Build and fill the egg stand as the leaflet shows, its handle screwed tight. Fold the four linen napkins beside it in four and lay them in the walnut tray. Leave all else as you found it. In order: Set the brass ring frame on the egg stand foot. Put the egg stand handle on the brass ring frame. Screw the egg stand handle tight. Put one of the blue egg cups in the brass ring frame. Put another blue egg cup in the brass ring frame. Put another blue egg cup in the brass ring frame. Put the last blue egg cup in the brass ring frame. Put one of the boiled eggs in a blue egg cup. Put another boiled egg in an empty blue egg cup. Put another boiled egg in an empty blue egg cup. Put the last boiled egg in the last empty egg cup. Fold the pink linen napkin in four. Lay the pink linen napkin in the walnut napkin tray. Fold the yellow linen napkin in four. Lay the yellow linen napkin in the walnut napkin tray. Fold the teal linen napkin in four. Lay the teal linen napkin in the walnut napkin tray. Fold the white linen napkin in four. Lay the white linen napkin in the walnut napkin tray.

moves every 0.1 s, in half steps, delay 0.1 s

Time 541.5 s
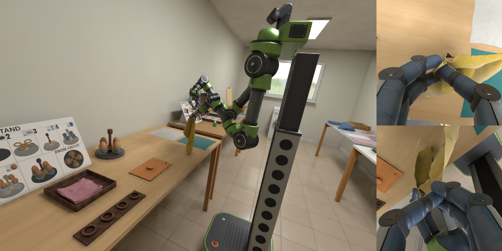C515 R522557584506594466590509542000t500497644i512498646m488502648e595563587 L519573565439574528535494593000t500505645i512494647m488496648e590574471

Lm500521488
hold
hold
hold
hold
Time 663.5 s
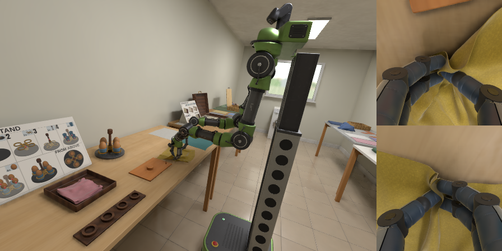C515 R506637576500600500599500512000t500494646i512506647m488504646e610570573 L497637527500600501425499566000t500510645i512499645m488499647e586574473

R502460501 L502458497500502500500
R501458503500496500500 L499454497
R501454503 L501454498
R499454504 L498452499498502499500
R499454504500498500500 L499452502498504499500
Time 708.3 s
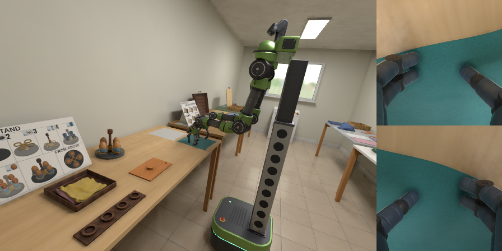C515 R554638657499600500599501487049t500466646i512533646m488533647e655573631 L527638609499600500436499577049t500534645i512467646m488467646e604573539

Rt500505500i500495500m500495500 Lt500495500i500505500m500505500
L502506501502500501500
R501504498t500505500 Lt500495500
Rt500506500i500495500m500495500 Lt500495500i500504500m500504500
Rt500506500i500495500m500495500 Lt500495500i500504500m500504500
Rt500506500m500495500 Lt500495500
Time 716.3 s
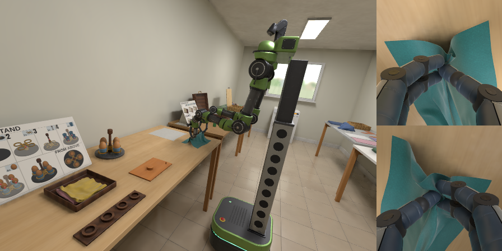C515 R553623657500600500600500490000t500493645i512504646m488503647e654573631 L527623610500600501438499579000t500508645i512497646m488497646e603573539

R487456505500492500500 L487456498497506501500
R487456505500494500500 L486458500500506500500
R486458507500494500500 L486458500500506500500
R484458506500492500500 L484458499500506500500
R483458508501492498500 L482456498499506502500
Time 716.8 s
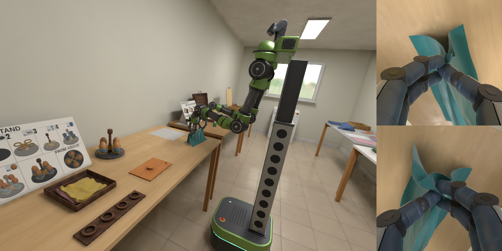C515 R550614658499600500600501496000t500493645i512504646m488503647e650573632 L524615611499600501442499581000t500508645i512497646m488497646e601572541

R484456506501490498500 L482458498498508499500
R481456507500490500500 L482458498
R482458505500490500500 L482458498500506500500
R482462505500492500500 L483460496499506502500
R485464504500492500500 L483464496499506502500
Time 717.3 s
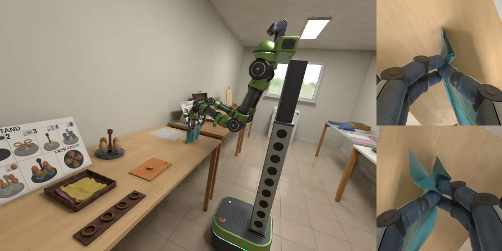C515 R546606659500600500600500502000t500493645i512504646m488503647e644572634 L521606611500600501446499584000t500508645i512497646m488497646e597571544

R488470504500492500500 L485470497
R489476505502492501500 L488476497500504500500
R492484504 L491482496
R495488504 L493488496
hold
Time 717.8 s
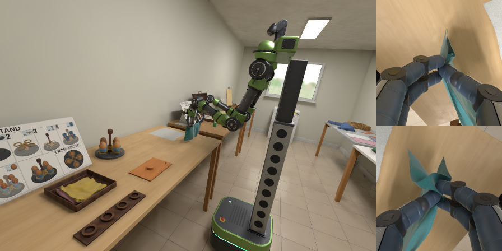C515 R543601659499600500600501508000t500493645i512504646m488503647e640571636 L518601611500600501448499586000t500508645i512497646m488497646e593570546

hold
hold
hold
hold
hold
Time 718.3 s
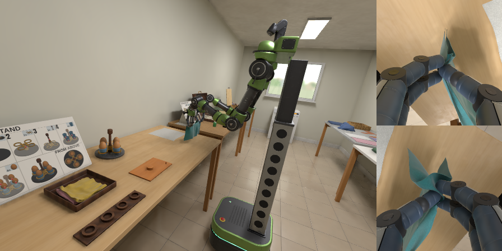C515 R542600659499600500600501508000t500493645i512504646m488503647e639570636 L518600611500600501448499586000t500508645i512497646m488497646e593570546

hold
hold
hold
L501498496
hold
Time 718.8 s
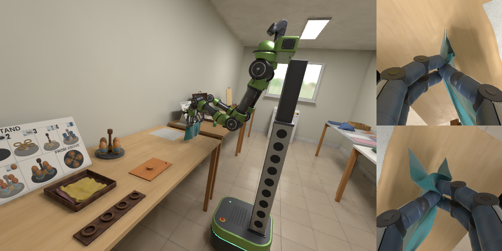C515 R542600659499600500600501508000t500493645i512504646m488503647e639570636 L518600611500600501448499586000t500508645i512497646m488497646e593570546

hold
hold
hold
hold
hold
hold
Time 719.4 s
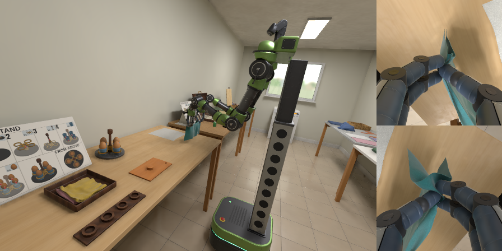C515 R542600659499600500600501508000t500493645i512504646m488503647e639570636 L518600611500600501448499586000t500508645i512497646m488497646e593570546

hold
hold
hold
hold
hold
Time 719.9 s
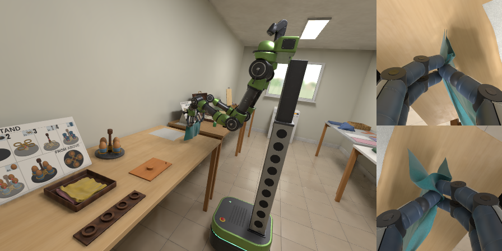C515 R542600659499600500600501508000t500493645i512504646m488503647e639570636 L518600611500600501448499586000t500508645i512497646m488497646e593570546

hold
hold
hold
hold
hold
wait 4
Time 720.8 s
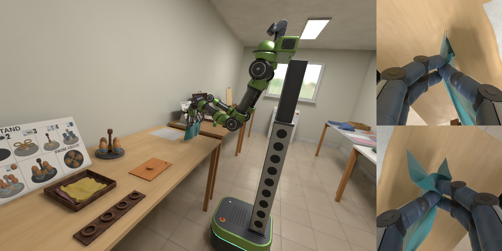C515 R542600659499600500600501508000t500493645i512504646m488503647e639570636 L518600611500600501448499586000t500508645i512497646m488497646e593570546

hold
hold
hold
hold
hold
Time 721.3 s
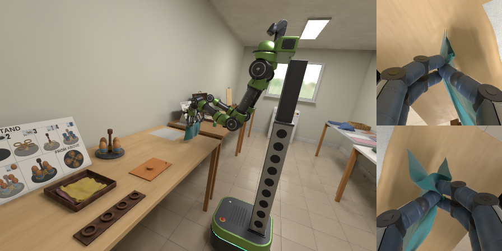C515 R542600659499600500600501508000t500493645i512504646m488503647e639570636 L518600611500600501448499586000t500508645i512497646m488497646e593570546

hold
hold
hold
hold
hold
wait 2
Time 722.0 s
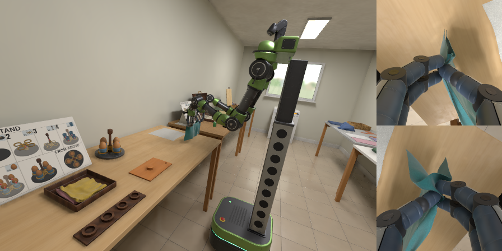C515 R542600659499600500600501508000t500493645i512504646m488503647e639570636 L518600611500600501448499586000t500508645i512497646m488497646e593570546

hold
hold
hold
hold
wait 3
R503500502 L499500497499502502500
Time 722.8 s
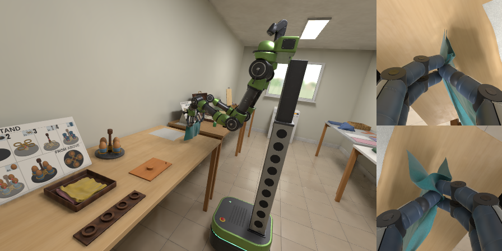C515 R542600659499600500600501508000t500493645i512504646m488503647e639570636 L518600611500600501448499586000t500508645i512497646m488497646e593570546

R503504502 L501502496
R504508501502498501500 L503508495501502503500
R508512498502498504500 L506514494502500504500
R512518496504498505500 L510518492501502506500
R516522494504498505500 L513522492503502507500
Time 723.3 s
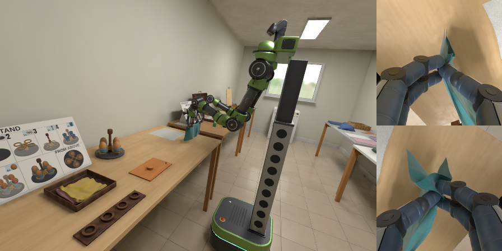C515 R543602659498600500600502509000t500493645i512504646m488503647e640571636 L518602611499600501449498586000t500508645i512497646m488497646e594571545

R517528492504496508500 L518526491503504509500
R520530492506496509500 L519530489503504509500
R523530491505496511500 L522532488504504512500
R524530490507496512500 L523530487504504512500
R528530487507494512500 L527530485504506512500
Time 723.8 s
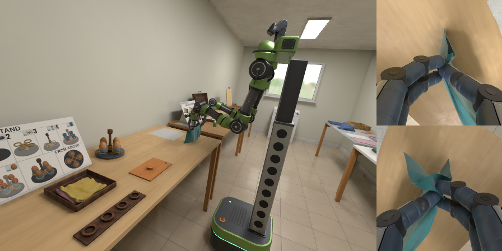C515 R546608657493600504599507511000t500493645i512504646m488503647e648572633 L522608609492600504452493587000t500508645i512497646m488497646e600572541

R528528487508494510500 L526528483504506512500
R529526488508494510500 L527528485505506511500
R528526487505494511500 L526528483505504511500
R529528488505496511500 L528528483505504511500
R529528488505496511500 L528528483504504512500
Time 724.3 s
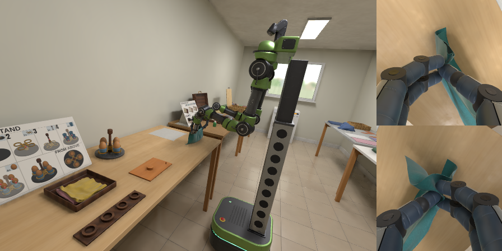C515 R551614654485599507598514516000t500493645i512504646m488503647e658574630 L527614607485599508456486589000t500508645i512497646m488497646e609574534

R529528488508496510500 L527528485505506513500
R529528488509496511500 L527528485505506513500
R528528487509496511500 L527528485504504512500
R528528487507496512500 L527528485504504512500
R528528487507496512500 L526528483504504512500
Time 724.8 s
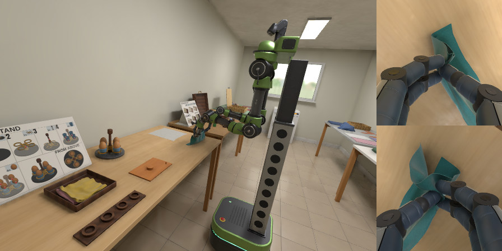C515 R557619651477597512596520519000t500493645i512504646m488503647e669574627 L532620604477597512460480590000t500508645i512498646m488498646e618574527

R529528488507496512500 L527528485504504512500
R531528487508496510500 L528528483504504512500
R531526487508496510500 L528526483505504513500
R531526487508496510500 L528526483505504513500
R531526487507496512500 L528526483505504513500
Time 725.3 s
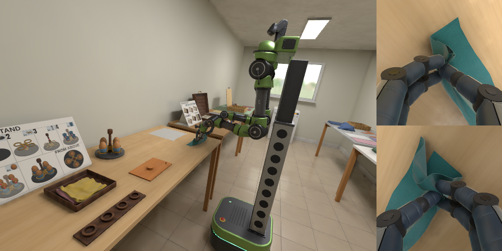C515 R562625648470594516594526523000t500493645i512504646m488503647e679573625 L537626601469594516465473590000t500508645i512498646m488498646e625573520

R531526487507496512500 L530524484504504512500
R533524486508496510500 L531524482504504512500
R534522485508496510500 L532524481502504511500
R534520485508496510500 L532522481502504511500
R534520485508496510500 L532522481502504511500
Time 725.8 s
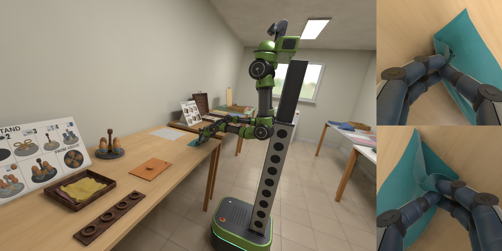C515 R568630645462591519591532527000t500493644i512504646m488503647e688571624 L543631598462590520470468590000t500508645i512498646m488498646e631571514

R533520486506496509500 L532520481502504511500
R531518487507496507500 L531518482502504511500
R531518487507496507500 L530516484503504509500
R525514488506496506500 L523512487502502508500
R523510491504498505500 L519510486501502506500
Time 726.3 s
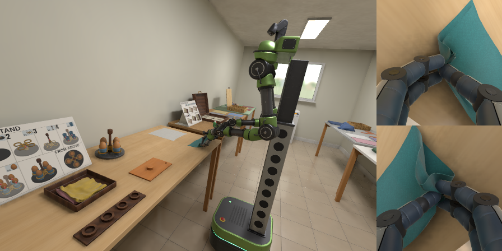C515 R574634642456587523588536532000t500493644i512504646m488503647e695568624 L550634595456587523475464590000t500508645i512498646m488498646e636569508

R515506496502498504500 L514506490501502506500
R511504498 L510506492
R506502499
R503500499502500501500 L502502497
hold
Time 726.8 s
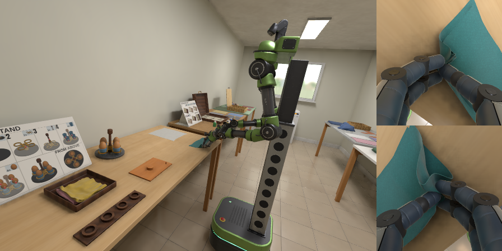C515 R577635641454586523587537533000t500493644i512504646m488503647e699567624 L552635593454585524477463590000t500508645i512498646m488498646e638567505

hold
hold
hold
hold
R502500501
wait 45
R503500502t500521489i500484492m500482490 L502498497t500478488i500515492m500516491
R506498502t500509494i500495496m500494495 L503498495t500489493i500504496m500504495
R508498503t500492500i500510500m500512500 L504498493t500506499i500488500m500488499
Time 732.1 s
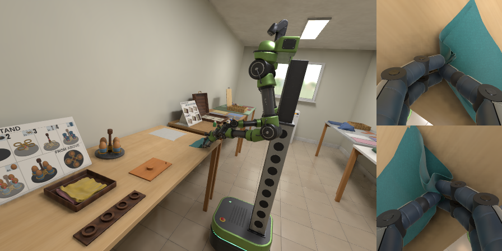C515 R577635641454586523587538533000t500493644i512504646m488503647e699567624 L552635593454585524477463590000t500508645i512498646m488498646e638567505

R509496504t500484501i500517500m500519500 L503498492t500515501i500483501m500482501
R509498504t500482502i500519501m500520500 L502498489t500517502i500480502m500480502
R511498505t500488501i500512501m500513500 L501498491t500512501i500487501m500487501
R510500509t500496501m500505500 L499498490t500504500i500494500m500495500
R510500514i500501500 L498498489i500499500
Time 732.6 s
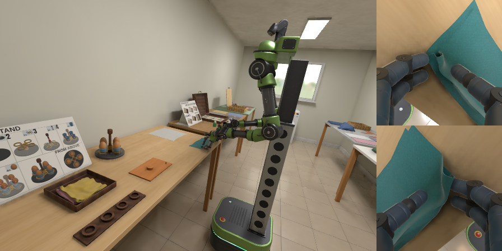C515 R579635642454586524587537533029t500476645i512522646m488522646e700567623 L553635592454585524477463590028t500524645i512478647m488478647e639567504

R509500518t500501500 L495500487
R510498521m500499500 L491500484
R509498523 L490500483
R509496523 L490498483
R507494522 L491494484
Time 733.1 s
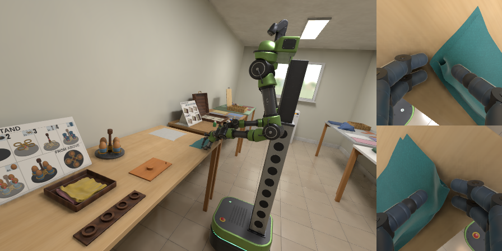C515 R581635646454586523587537533028t500477645i512522646m488522647e701566620 L551635589454585524477463590028t500523645i512478647m488478646e641567505

R508490520t500499500m500501500 L493490488m500499500
R505490513501498498500 L496488492498500499500
R503488507501498496500t500498500i500502500m500502500 L498488496497502498500t500502500i500498500m500498500
R497482501500494493500 L497482501495506497500
R494474498499492490500t500496500i500504500m500504500 L498474503492508494500t500504500i500496500m500496500
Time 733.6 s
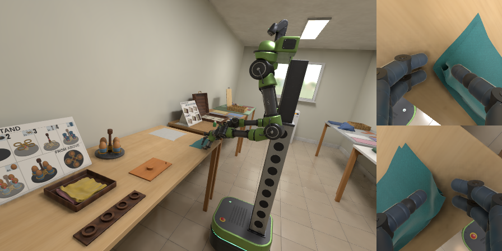C515 R582633649455586523587536534030t500476645i512523646m488523647e701566616 L550633587455586523478464590030t500524645i512477647m488477646e643566506

R491466496500488486500 L496468507488512492500m500497500
R489464495500484483500t500496500i500504500m500504500 L496466509486514488500t500504500i500496500m500496500
R485466490501480481500t500497500i500504500m500504500 L494468513485518487500i500497500m500497500
R482470483502478482500t500496500i500504500m500504500 L492472516484520484500t500504500i500496500m500496500
R478474478502478482500i500504500 L489476519482522483500
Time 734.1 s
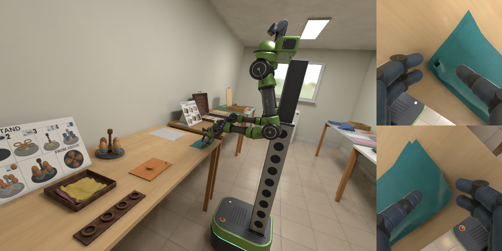C515 R580626647462591519586527543040t500471646i512528646m488528647e697567617 L549627589463591520485473595040t500529645i512472647m488472647e641568509

R479478474503478485500t500496500i500504500m500503500 L489478524482522483500t500504500i500496500m500496500
R479482474502480487500m500503500 L489480527484520484500
R482486473501484488500 L490482525485518487500t500503500i500497500m500497500
R486490478501488491500 L491486520490514491500
R491492484502492494500t500499500 L494490513493510493500t500501500
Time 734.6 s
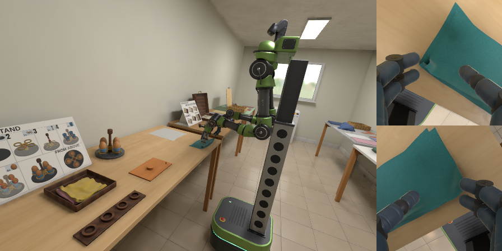C515 R575622642469594515581517556048t500467646i512532646m488532647e691570621 L547623594475596513497486599049t500534645i512468647m488468647e632571517

R494496491
L501498503
hold
hold
hold
R501498498500498500500 L499498504498502499500
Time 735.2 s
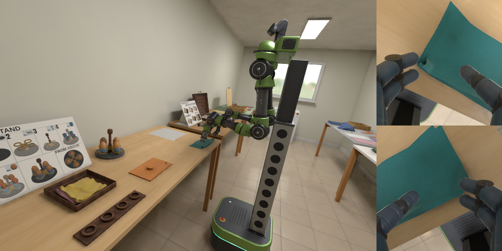C515 R574622641471594515580515558049t500466645i512532646m488532647e688571623 L546622595478597511500488599050t500534645i512467647m488467647e628572520

R499498494 L496498509498504496500
R496500488501494498500 L489498519496506492500
R491500482501490496500 L483498529493510488500
R488502475503484492500 L475500541493514486500
R484504470503482492500 L472500549490516483500
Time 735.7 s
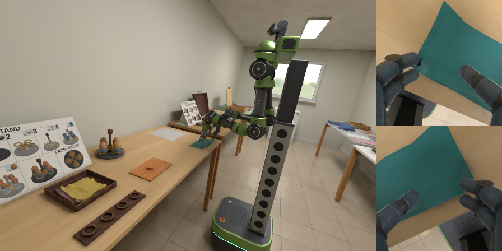C515 R573622639472595514578514561049t500466645i512532646m488532647e687571623 L545622598483598509504491600050t500534645i512467647m488467647e623573523

R483508464504480491500 L473500551489518481500
R481508463504478491500 L476500554487520479500
R482508462506478492500 L482500555488522478500
R482510462506480492500 L488500557487522477500
R484510460504482493500 L498502557488522478500
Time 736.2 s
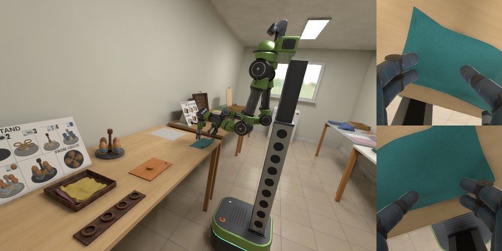C515 R569624632476596514568507573049t500466645i512532646m488532647e681572626 L540623610498600502517498599050t500534645i512467647m488467647e607574536

R482512462504486493500 L506504555487522479500
R485514461504486493500 L514508555491520482500
R484516463504486493500 L516512554493520486500
R486520464504486493500 L517518553495518487500
R486522467504486493500 L520522549495518487500
